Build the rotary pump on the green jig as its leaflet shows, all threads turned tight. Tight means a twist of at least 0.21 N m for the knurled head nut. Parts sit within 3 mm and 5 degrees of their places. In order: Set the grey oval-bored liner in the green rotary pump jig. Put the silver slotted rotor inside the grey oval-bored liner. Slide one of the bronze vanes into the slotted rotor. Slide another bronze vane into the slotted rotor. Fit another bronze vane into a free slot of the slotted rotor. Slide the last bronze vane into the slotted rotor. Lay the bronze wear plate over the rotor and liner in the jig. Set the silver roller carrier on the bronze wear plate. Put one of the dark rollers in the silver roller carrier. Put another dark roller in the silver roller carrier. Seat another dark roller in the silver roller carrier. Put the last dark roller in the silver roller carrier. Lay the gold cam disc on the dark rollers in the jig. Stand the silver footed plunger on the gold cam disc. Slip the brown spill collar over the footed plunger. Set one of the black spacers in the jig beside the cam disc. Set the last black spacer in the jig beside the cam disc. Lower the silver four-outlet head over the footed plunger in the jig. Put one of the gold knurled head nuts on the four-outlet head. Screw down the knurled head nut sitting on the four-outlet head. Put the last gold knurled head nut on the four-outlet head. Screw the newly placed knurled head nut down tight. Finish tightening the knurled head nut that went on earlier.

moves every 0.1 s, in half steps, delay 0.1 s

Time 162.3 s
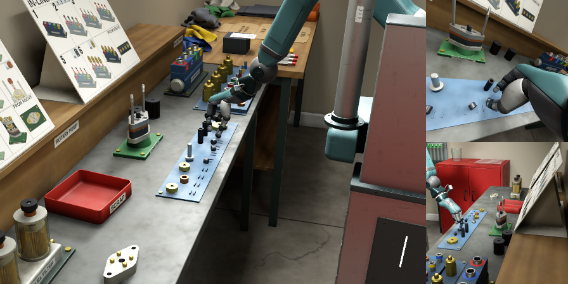C525 R505657601482597483433500574013t515527624i515566626m506544575e574529569

R501502502
hold
hold
hold
R502508499
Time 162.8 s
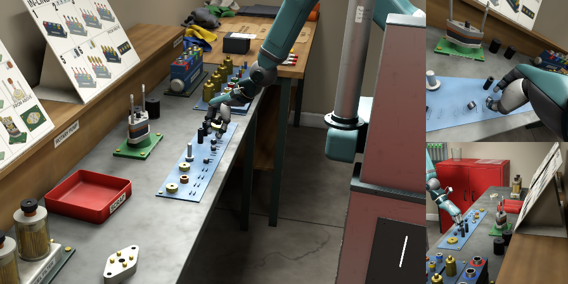C525 R505658602482597484433500575013t515527624i515567626m506544575e573531570

R502518499
R500522500
R500520500
R499518498
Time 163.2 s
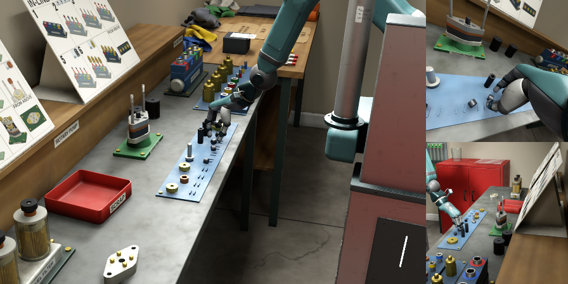C525 R506661602482597484433500575013t515527624i515567626m506544575e572532571

R500514500
hold
hold
hold
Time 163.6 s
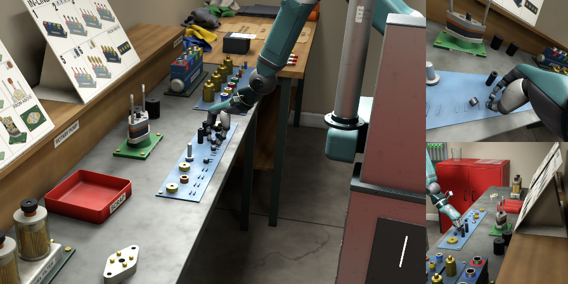C525 R505664602482597484433500575013t515527624i515567626m506544575e571534572

R500504500t500502500i500496499m500500499
Rt500506499i500493498m500500497
Rt501507499i501492498
Rt501507499m500500497
Ri500496499m500500497
Rt500504499m500500497
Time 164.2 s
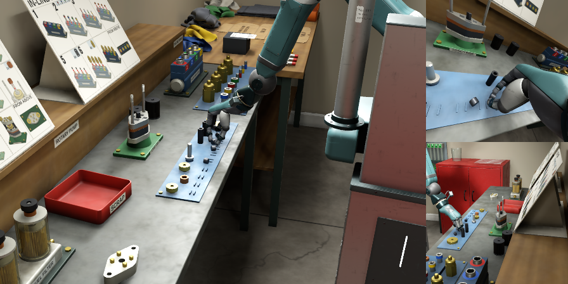C525 R505664602482597484433500575005t516532623i516560624m506544571e570534572

Rt500504499i500496499m500500497
Rm500500497
Rm500500497
R502498499t500505499m500500497
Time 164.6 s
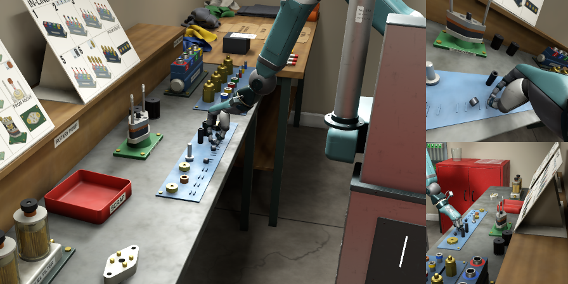C525 R505664602482597484433500575004t516532623i516559624m506544568e570535572

R502494499m500500497
R501488502i501496499
R502474506500502500500i501495499m500501498
R505462511
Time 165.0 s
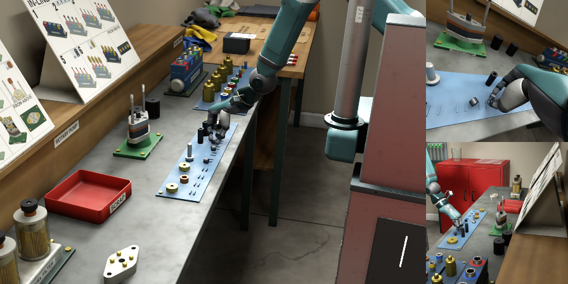C525 R505663602482597484433500575004t516533624i516560624m506544564e571534571

R509450524499506498500
R513442540498510499500t500505499
R516442548497512497500
R516448548497510497500
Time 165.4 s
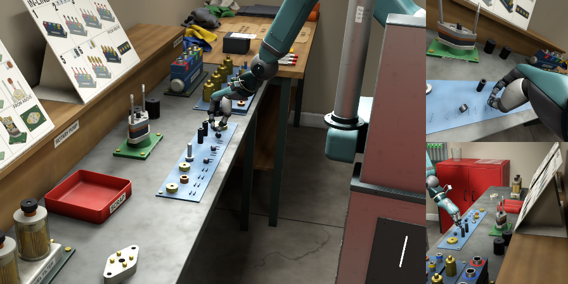C525 R507653607481597484437501577005t515532624i516559624m506545563e577528570

R513460540499508498500
R512472528500506500500
R506486515
R502494506
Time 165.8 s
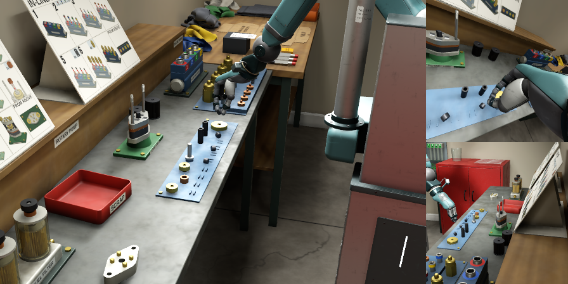C525 R510644615482597483442503581005t515533624i516559624m506545563e583523570

R501500502499500498500
hold
hold
B501500501
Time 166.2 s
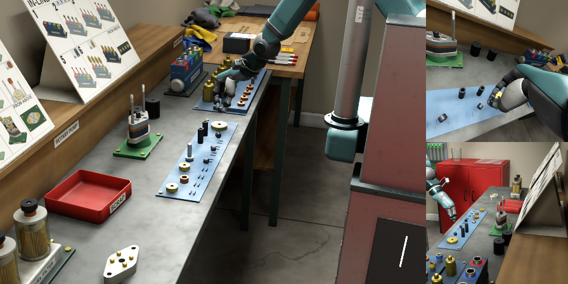C525 R510644615482597483442503581005t515533624i516559624m506545563e583523571

B506500507
B515500519
R500500500 B525501533
B535501546
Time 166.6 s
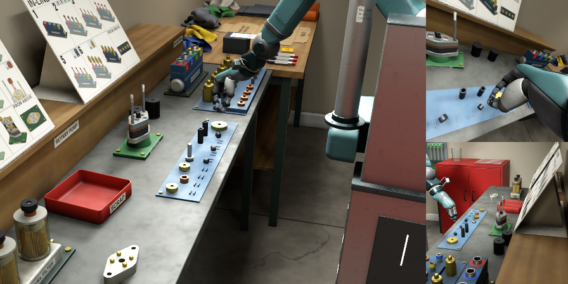C525 R509644615483597483440503580005t515533624i516559624m506545563e583523572

R499500498t501506499i500494499 B544502556
B551503566
B556504573
R498500501500500500500t501507498i501492498 B559504575
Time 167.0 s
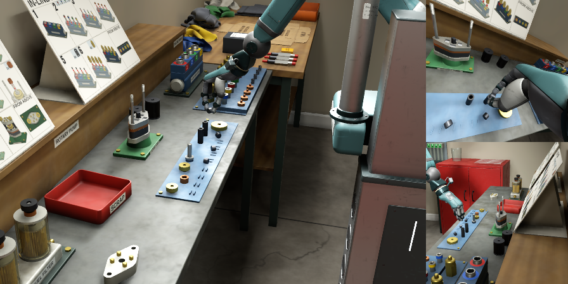C525 R500644613485597480428503569004t515533624i516559625m506545563e580523582

R499500498 B560504576
B559504575
R499500498 B556504572
B551503566
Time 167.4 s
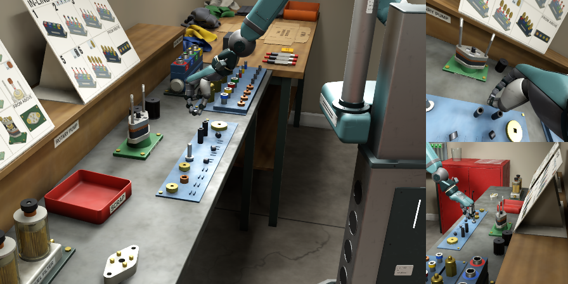C525 R491644608490597478416503554004t515533624i516559625m506545563e574523596

R500500500 B544503556
B536502546
B527501533
R500498500 B516501519
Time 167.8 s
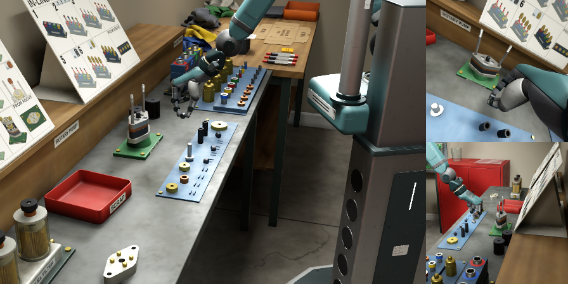C525 R482644602494597476407503536004t515533624i516559625m506545563e568523605

hold
R502500501
R502500499
hold
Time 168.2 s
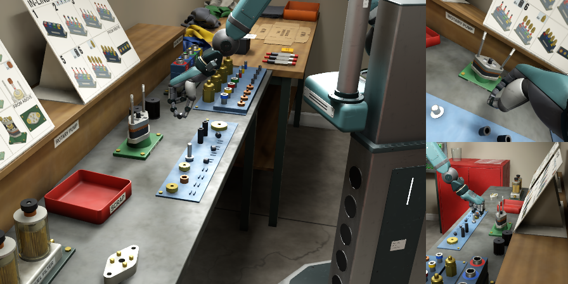C525 R480644601495597476406503533004t515533624i516559625m506545563e566523607

hold
hold
R499482498
R494464500
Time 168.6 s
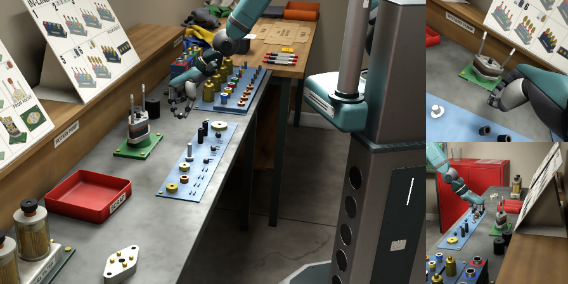C525 R480644601495597476406503533004t515533624i516559625m506545563e566523607

R482446495501498502500
R470440490
R454448486501496502500
R439460482501494502500
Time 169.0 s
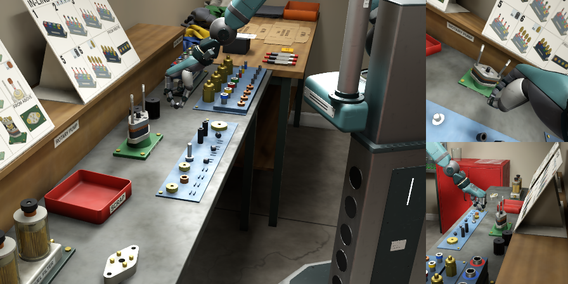C525 R477634600495597476405503532004t515533624i516559625m506545563e570520606

R430474480501494502500
R427486479501496504500
R427502479501496504500
R432518480501496504500
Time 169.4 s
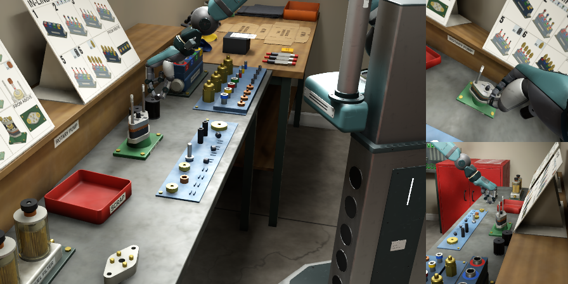C525 R463628596494597477404501529004t515533624i516559625m506545563e565524605

R446536484501496504500
R462548490
R480546495
R493536498
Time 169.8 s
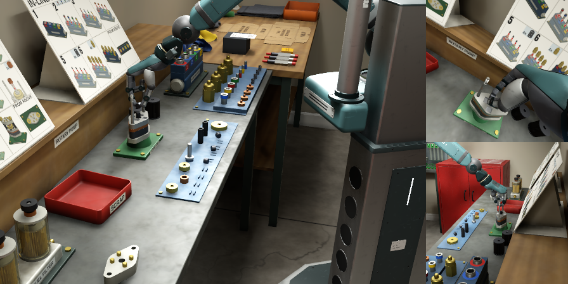C525 R451634592493597477403499526004t516533624i516559625m506545563e556533603

R499520498
hold
hold
hold
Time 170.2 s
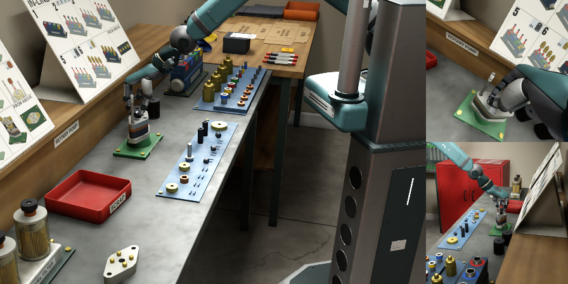C525 R450640592493597477403499526004t516533624i516559625m506545563e553537603

R501504502
R500508500
R500508500
R502506499
